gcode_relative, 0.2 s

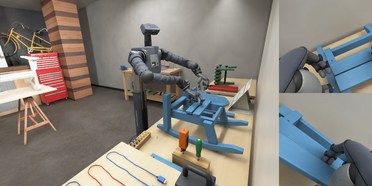R 561 -86 227, 15 1 -99, 99 3 15, 51, tips 15 12 125, 23 76 125, 6 78 125, -10 42 61, -22 41 55. L 549 81 307, 0 -34 -94, -100 -3 1, 17, tips 15 -31 124, 24 -62 125, 6 -63 125, -10 -40 66, -21 -39 60. Base. Camera 916 -1109 664, -65 70 -30, 75 66 -7

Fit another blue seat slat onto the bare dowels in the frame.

T1 G91 G1 X0.2 Y0.1 Z0.6 A0.0 B0.2 C0.0 S58.3
T1 M100 (index) -0.1 1.2 -0.1
T1 M100 (middle) -0.1 1.0 -0.2
T1 M100 (ring) 0.0 -0.1 1.3
T1 M100 (little) 0.5 -0.7 2.7
T2 G91 G1 X0.0 Y0.0 Z0.0 A0.0 B0.0 C0.0 S17.4
